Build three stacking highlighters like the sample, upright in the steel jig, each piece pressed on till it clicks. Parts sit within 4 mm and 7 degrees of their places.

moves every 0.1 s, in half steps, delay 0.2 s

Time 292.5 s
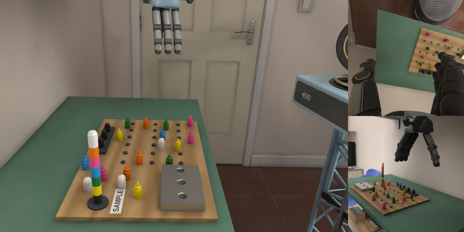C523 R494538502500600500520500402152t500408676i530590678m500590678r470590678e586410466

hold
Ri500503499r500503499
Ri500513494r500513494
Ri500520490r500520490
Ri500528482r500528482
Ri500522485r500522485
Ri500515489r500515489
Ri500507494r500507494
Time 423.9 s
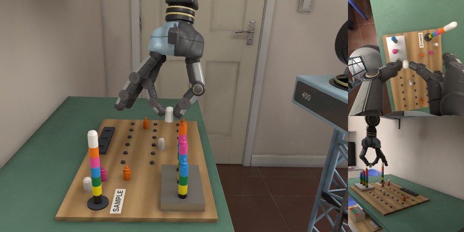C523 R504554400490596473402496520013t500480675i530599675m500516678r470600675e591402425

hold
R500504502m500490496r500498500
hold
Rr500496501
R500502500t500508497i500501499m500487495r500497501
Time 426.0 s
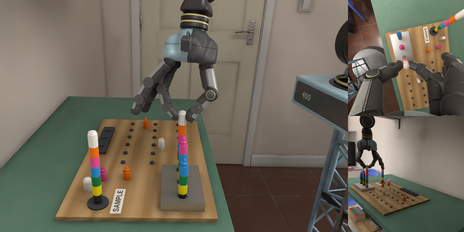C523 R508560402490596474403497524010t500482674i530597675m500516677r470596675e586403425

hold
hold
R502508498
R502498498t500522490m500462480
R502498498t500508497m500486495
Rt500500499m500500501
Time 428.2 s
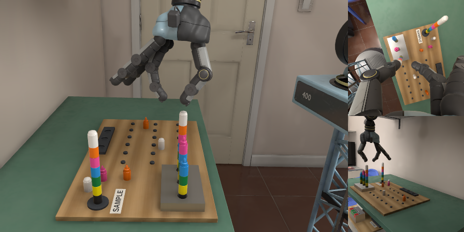C523 R499550401490597478405498532028t500474676i530623658m500524678r470624657e588403423

R423570492506522499500
R423572492508522498500
R422572490508522498500
R424572490506522501500e414554451
R427570491506520501500
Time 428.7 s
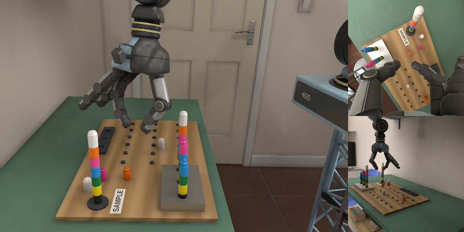C523 R479568399490598485413498550028t500474676i530624657m500524678r470624657e562414415

R433566492506518499500
R450554495504514499500
R469540497502510500500
R488518501500504502500
R496506501
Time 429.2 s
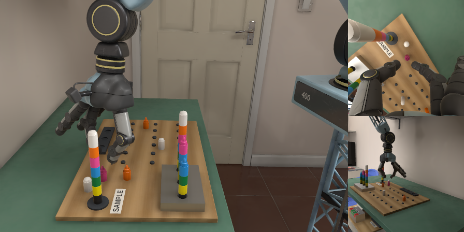C523 R464583397490599491421498562028t500474676i530624657m500524678r470624657e545427405

hold
hold
R500514500
R500528500
R500542500
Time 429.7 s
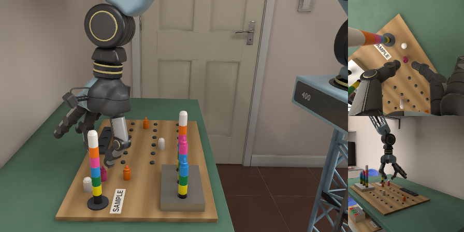C523 R463585397489599491422497562028t500474676i530624657m500524678r470624657e544428405

R500542500t500502500m500498500
R502534500t500505500m500495500
R502522500t500505500m500495500
R500510500t500505500m500495500
Rt500505500m500495500
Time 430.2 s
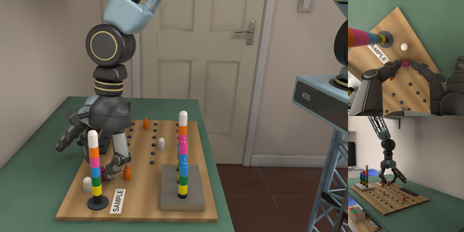C523 R463594397489599491422497562021t500477676i530624657m500521678r470624657e539432405

Rt500501500m500499500
Rt500503499i500498501m500495498r500499501
Rt500506497i500495504m500490496r500496504
R500498502t500508497i500493506m500488495r500491507
R502478500t500507497i500492506r500491507
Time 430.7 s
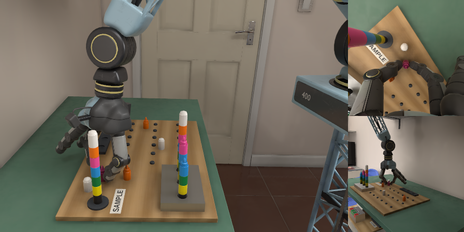C523 R463594397489599491422497562016t500479676i530623658m500518678r470624658e538432405

R506456499t500507498i500492506r500492506
R523432491i500492506r500492506
R543422480i500492505r500492505
R563426470i500492505r500492505
R579442467502500500500i500492505r500492505
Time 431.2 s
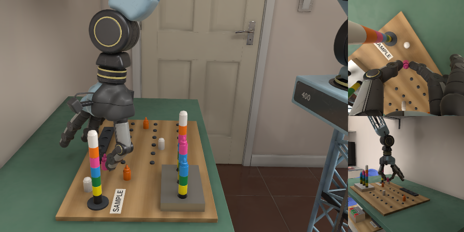C523 R468582395489599490422497562014t500480676i530611668m500517677r470610668e548424405

R588456462t500507497i500492505r500492505
R592462460i500492505r500493504
R593464459
R592466460500500500500
R588468462
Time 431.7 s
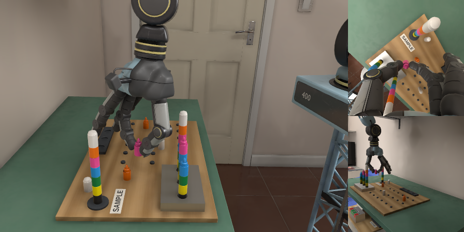C523 R490570386488599491422496562014t500481675i530599675m500517677r470599675e570412403

R583474466r500498501
R562488472
R539500481
R515504493
R504502499
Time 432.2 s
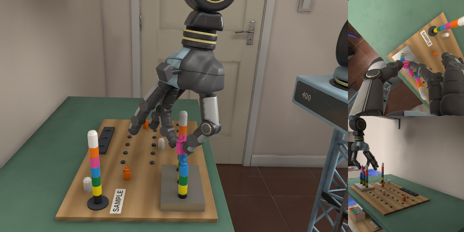C523 R508564378488599491422496562014t500481675i530598676m500517677r470598675e585406404

hold
hold
R500508500500500498500t500511496i500501499m500483494r500500499
R500514500t500513495m500480492
R500518498500500498500t500514495i500500499m500479492r500499500
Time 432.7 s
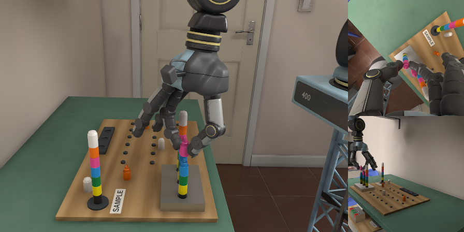C523 R509565377489599491422497562013t500481675i530598675m500517677r470597676e585406403

R500516498i500498501r500498501
R500516500i500496501
R500512502
R500506502
hold
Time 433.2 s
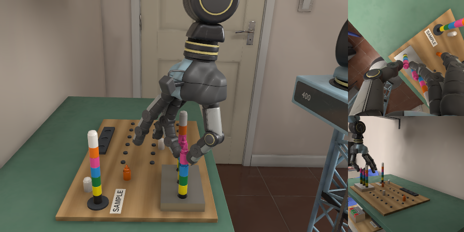C523 R509570377490599491422498562013t500481675i530595676m500517678r470595676e581408402

R500500500
hold
Rt500517493i500502500m500474488r500501499
R500508500t500527487i500504499m500460477r500503499
R500516500t500531483i500502500m500454470r500502499
R500520500t500532482i500499500m500453469r500500501
R502522500t500531483m500453470r500498501
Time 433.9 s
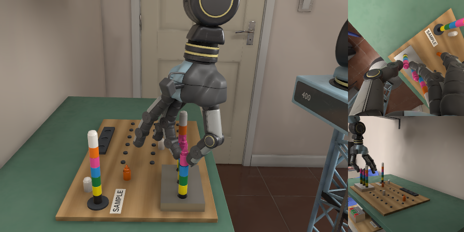C523 R509570377489599491422497562012t500482675i530596676m500517678r470596676e580408402

R502522500
Ri500499500
hold
R502518500500500498500
hold
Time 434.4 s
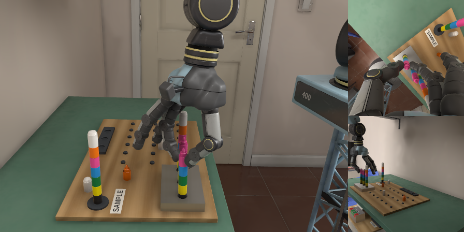C523 R508572377489599491422497562011t500484674i530595676m500517677r470595676e579408401

hold
R504508499
R502498500t500523489m500462480
R502498500t500508497m500486495
Rt500500499m500499500
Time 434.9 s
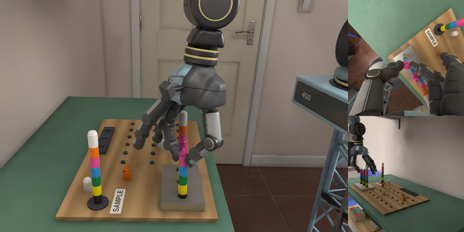C523 R509571377489599491422497562011t500483674i530594676m500517677r470595676e580408402

Rt500500499m500501500
Rt500500499
hold
Rt500498500i500502499m500502500r500502499
Rt500496500m500504500
Rt500496500m500504499
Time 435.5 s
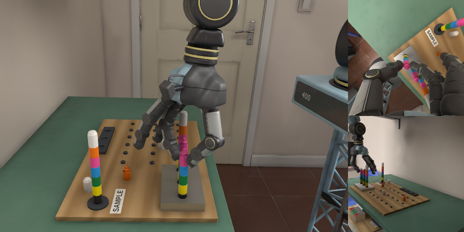C523 R509571377490599491422498562016t500481674i530594676m500520678r470595676e580408402

Ri500506497r500506497
R500496500t500497501i500517491m500501500r500516491
R500478500t500497501i500518490m500501501r500517490
R496458499i500520487r500516489
R485446499500504500500t500498501r500514490
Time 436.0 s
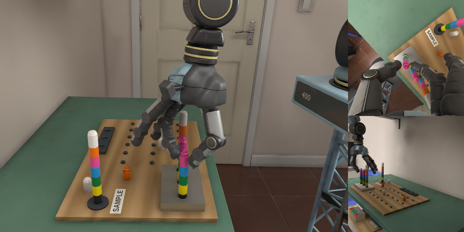C523 R509570377490599491422498562025t500476675i530609668m500524677r470609669e581408402

R473452500502508498500t500498501i500509493r500511492
R455484502503514497500i500505496
R436518508505518495500i500503497
R423546515507522494500r500502498
R418556528507526494500i500501499
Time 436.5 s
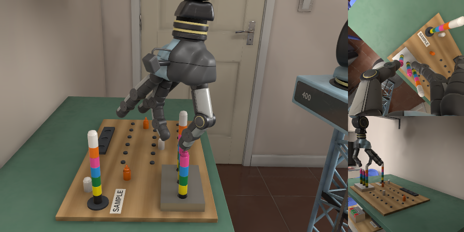C523 R502561378490599493427498568028t500474676i530624658m500524678r470623659e584406403

R423558543505528495500
R430558556505528495500
R443558566505526495500
R455554567505524495500
R472542557503518497500
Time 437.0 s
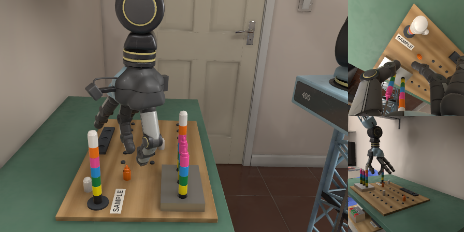C523 R481577390496600500446498584028t500474676i530625657m500524678r470622659e559421392

R482526541502512500500
R492512520502506500500
R497504507
hold
hold
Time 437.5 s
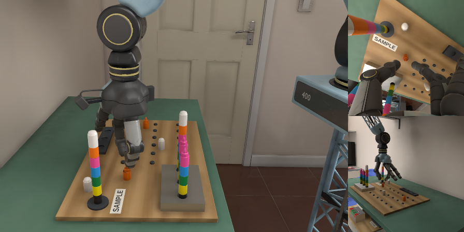C523 R476584399499600502455498589028t500474676i530625657m500524678r470622659e551426392

R500514500
R500530500
R500542502500502500500
R500542500t500502500m500498500r500502498
R500534500t500505500m500495500
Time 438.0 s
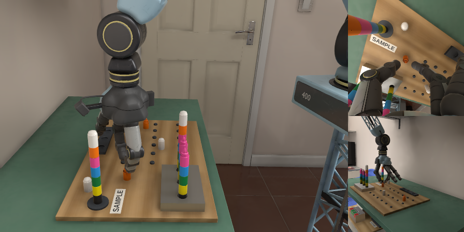C523 R477588399499600503455497589028t500474676i530625657m500524678r470622659e549428392

R500522500
R500510502t500505500m500495500
Rt500505500m500495500
R500500500t500505500m500495500
Rt500501499m500498499
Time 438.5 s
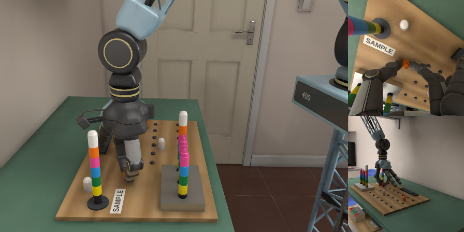C523 R477594399499600503456497590018t500479676i530625657m500519678r470622660e545432391

Rt500503498i500496503m500494497r500501499
R500496500t500506497i500493506m500489495r500497503
R500480500i500493506r500493506
R501458496500498500500t500507498i500492506r500491507
R507434484500494500500i500492506r500492506
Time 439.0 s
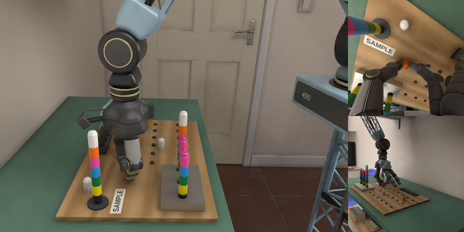C523 R476594399499600503456497590014t500480675i530620661m500517677r470620662e545431391

R514422468500490500500i500492506r500494505
R526422449500484500500i500492505r500495503
R536430439500478500500i500492505
R550442436502476500500i500492505
R561448442502474500500i500492505
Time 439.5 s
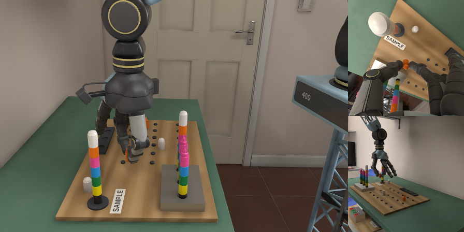C523 R481575389498600502446497584013t500481675i530607670m500517677r470605672e561420391

R571452452500474500500i500492504
R578452465500474498500
R579456479500474498500
R575464486500478498500i500497501
R556480496500484500500
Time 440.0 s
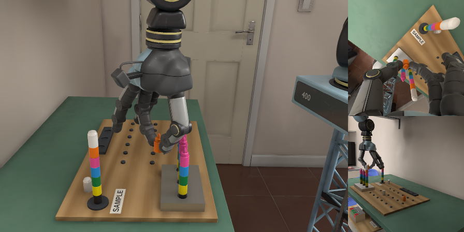C523 R498563378497600502429496571013t500481675i530597675m500517677r470602674e576412394

R537496500502488498500
R516502501
R504502499500498498500
hold
R500500500
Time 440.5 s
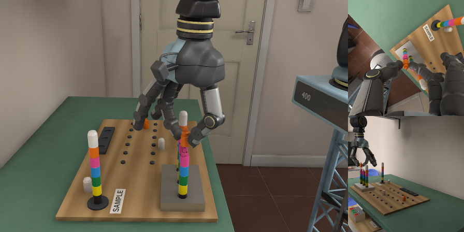C523 R509560377497600502422496562013t500481675i530595676m500517677r470602674e586407399

Rt500508497m500488496
R500506500500502498500t500512495i500501500m500481492r500507496
R498512500t500513495m500480492
R498518500500500498500i500499500r500506496
R500518500
